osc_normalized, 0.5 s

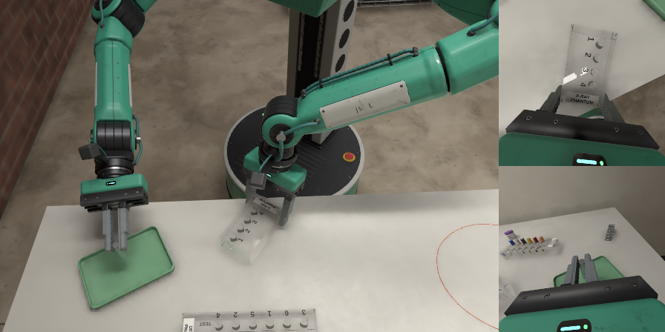R 840 156 81, 67 69 -27, 72 -70 0, 12. L 594 303 22, 26 2 -97, 4 -100 0, 70. Camera 951 566 706, -48 -41 -77, -61 79 -4

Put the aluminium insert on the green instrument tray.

[0.017, -0.018, -0.167, 0.000, -0.007, -0.012, 1.00, 0.000, 0.000, 0.000, 0.000, 0.000, 0.000, -0.09]
